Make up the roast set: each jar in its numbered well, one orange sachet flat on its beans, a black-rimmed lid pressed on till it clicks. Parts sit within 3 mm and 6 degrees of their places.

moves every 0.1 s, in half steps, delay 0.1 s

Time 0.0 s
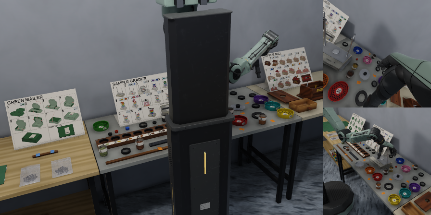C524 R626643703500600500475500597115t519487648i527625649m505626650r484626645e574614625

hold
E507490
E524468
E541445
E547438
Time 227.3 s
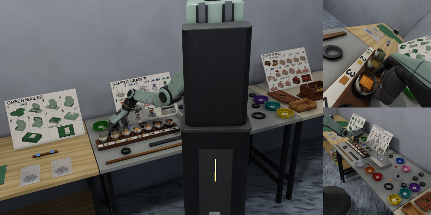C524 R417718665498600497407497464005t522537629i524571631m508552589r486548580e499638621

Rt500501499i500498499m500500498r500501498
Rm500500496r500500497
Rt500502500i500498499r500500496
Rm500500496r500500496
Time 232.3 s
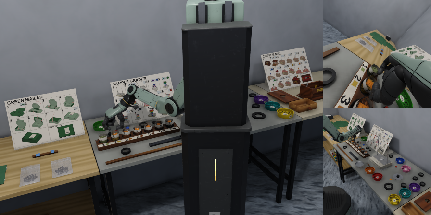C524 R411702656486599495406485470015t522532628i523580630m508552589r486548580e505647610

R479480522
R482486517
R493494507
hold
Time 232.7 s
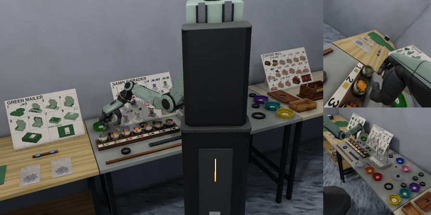C524 R408699660486599495406485470015t522532628i523580630m508552589r486548580e502644614

hold
hold
R500490500
R500482500
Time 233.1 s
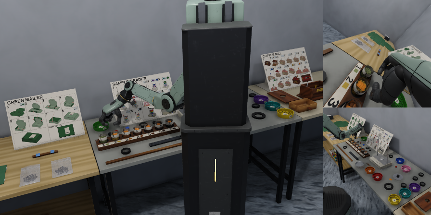C524 R408699659486599495406485470015t522532628i523580630m508552589r486548580e502644614

R500488500
R500496500
hold
hold
hold
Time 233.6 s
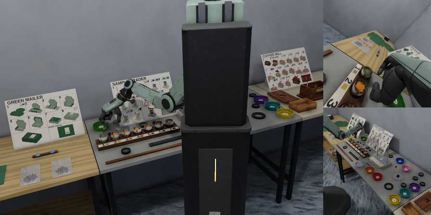C524 R408697660486599495406485470015t522532628i523580630m508552589r486548580e502644614

Rt501497505i499504507m499500505
Rt500486516i500518517m499502524
Rt500472520i503533519m498526549
Rt499466513i505535509m500564551
Rt499470503i507523501m501561532
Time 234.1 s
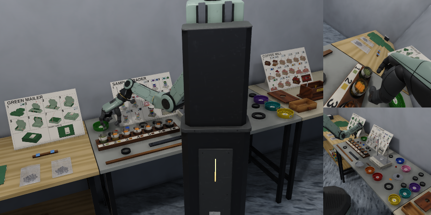C524 R408697660486599495406485470043t522517645i523602649m507556619r486548580e502644614

Rt497483499i506510499m502544509
Rm501519500
hold
R504498500500502500500t500502501i500499500m500498499
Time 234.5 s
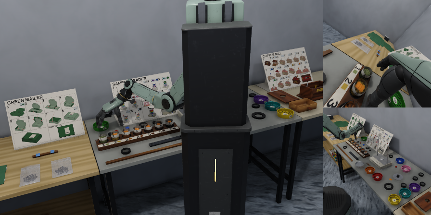C524 R408696660486599495406485470115t520488648i531624650m508623650r486548580e502644614

R525496501500510500500t500506501i500497500m500493500
R548492502500516500500t500509501i500495500m500490500
R572488502501524498500t500511501i500495499m500490500
R587488504501530498500t500508500i500496498m500489500
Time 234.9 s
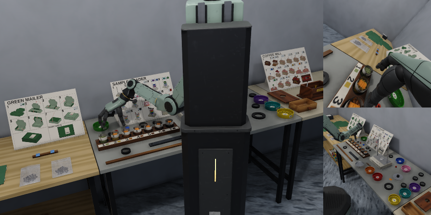C524 R413696660486599496404485476105t519492648i530615652m508618650r486548580e507648610

R597492503499532497500t500506499m501489500
R603492505499534497500t500504498i500496499m501489500
R606492507500536496500t500507500i500493500m500490500
R607490505499536494500t500509500i500491500m500490500
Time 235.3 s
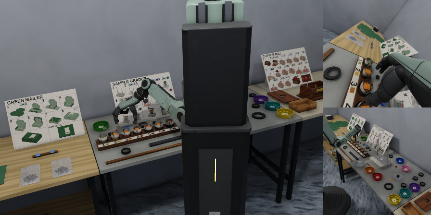C524 R434693661486599500401486501084t520503649i530610650m508604650r486548580e522658598

R606492504499536494500t500510500i500490500m500489500
R606494504499536494500t500510500i500490500m500489500
R606494504499536494500t500510500i500489500m500490500
R603494505499536494500t500510500i500489500m500495500
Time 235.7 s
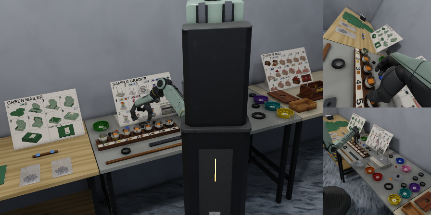C524 R458691662489599503405489528060t520515649i530598650m508590650r486548580e535664585

R601494504499538494500t500510500i500489500m500497500
R601494504498538496500t500504500i500495500
R600496505498536496500t500503500i500496500
R598498504499536494500m500499500
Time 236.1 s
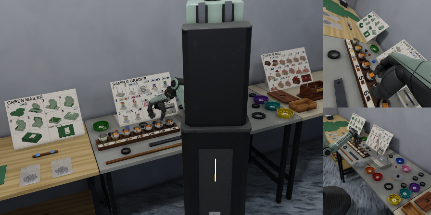C524 R481689663492600504417491554039t520526649i530585650m508584650r486548580e543665573

R597498503499538494500t500507499i500495499m500496499r500500498
R597498503498538496500t500502500i501500500m500499500r501500500
R597500503498536496500t500501500m500501500r500500501
R595500502499536494500i500502500r500500501
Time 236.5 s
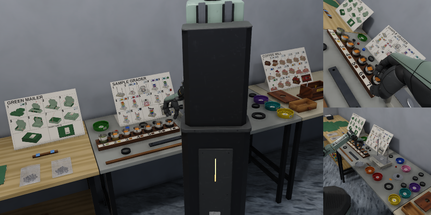C524 R502688663495600505435493576032t520530649i530581650m508581649r487548579e546665563

R596502500498538496500
R596502500498538496500
R596502500498538496500
R597502499498538496500
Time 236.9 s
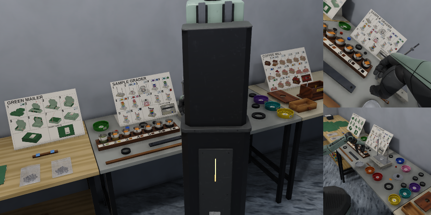C524 R524688663497600504459495591035t520529649i531583650m508583650r487548580e545665555

R600504498498538496500
R602504499498536496500
R600504498499536497500
R601506496499538497500
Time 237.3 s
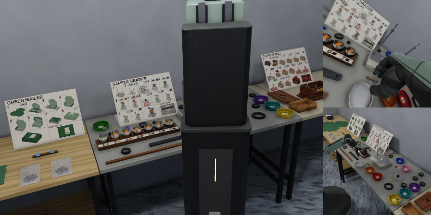C524 R546689662498600503486497599035t520529649i531583650m508583650r487548580e542664553

R604506496498538496500
R604506496497538498500
R603504497498538499500
R602504499499538497500
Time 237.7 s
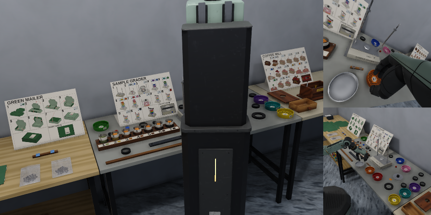C524 R571690661499600502518498598035t520529649i531583650m508583650r487548580e540665556

R593504498498534496500
R581502498497530498500
R564502499497524498500
R544502501498518499500
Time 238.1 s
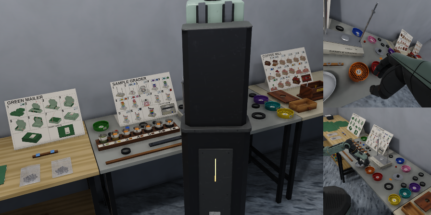C524 R588690660499600501540499592035t520529649i531583650m508583650r487548580e541665561

R523500500
R509500501499502497500
hold
hold
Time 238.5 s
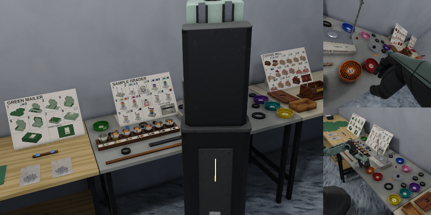C524 R594691660500600500547500588035t520529649i531583650m508583650r487548580e542665564

hold
B500500496
B500500487
B500500475
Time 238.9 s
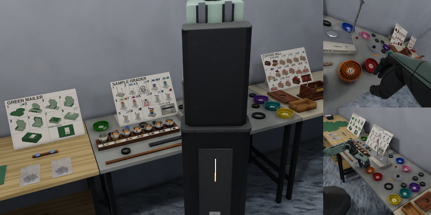C524 R595691660500600500547500588035t520529649i531583650m508583650r487548580e542665564

R503500499 B500500464
B500500455
R501500498500502500500 B500500448
R501500498 B500500444
